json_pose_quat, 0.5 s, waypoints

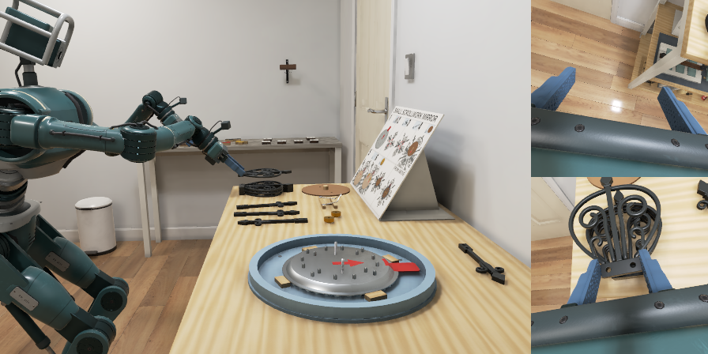R 631 12 877, 72 -3 -69, -5 -100 0, 51. L 469 326 942, 64 -6 -77, -9 -100 0, 110. Base. Camera 521 -1408 1148, 13 97 -20, 99 -14 -3
{"right": {"position": [0.631, 0.012, 0.877], "rotation": [0.009, 0.919, -0.023, 0.393], "gripper": 0.051}, "left": {"position": [0.469, 0.326, 0.942], "rotation": [0.017, 0.939, -0.043, 0.341], "gripper": 0.110}, "base": [0.000, 0.000, 0.000]}

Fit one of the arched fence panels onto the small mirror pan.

{"right": {"position": [0.621, 0.025, 0.892], "rotation": [-0.064, 0.907, 0.152, 0.387], "gripper": 0.041}, "left": {"position": [0.470, 0.326, 0.943]}}
